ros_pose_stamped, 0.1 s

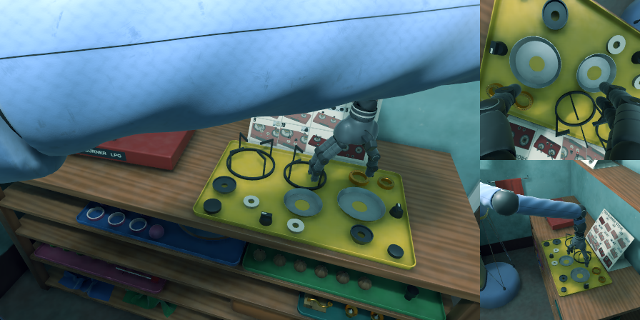R 772 -626 109, -1 2 -100, -44 90 2, 143, tips 0 -84 177, 15 82 178, -15 81 178. Base. Camera 13 -562 677, 75 23 -61, 33 -94 5
pose: {position: {x: 0.7717, y: -0.6263, z: 0.1089}, orientation: {x: 0.224, y: -0.975, z: -0.012, w: 0.002}}
gripper: {position: 0.1431}
thumb: {thumb_x: 0.0000, thumb_y: -0.0838, thumb_z: 0.1767}
index: {index_x: 0.0152, index_y: 0.0821, index_z: 0.1780}
middle: {middle_x: -0.0152, middle_y: 0.0814, middle_z: 0.1781}
base: {forward: 0.0000, left: 0.0000, turn_left: 0.000}

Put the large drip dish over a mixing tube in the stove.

pose: {position: {x: 0.7675, y: -0.6645, z: 0.0798}, orientation: {x: 0.228, y: -0.974, z: -0.007, w: 0.001}}
gripper: {position: 0.1429}
index: {index_x: 0.0152, index_y: 0.0819, index_z: 0.1773}
middle: {middle_x: -0.0152, middle_y: 0.0810, middle_z: 0.1780}
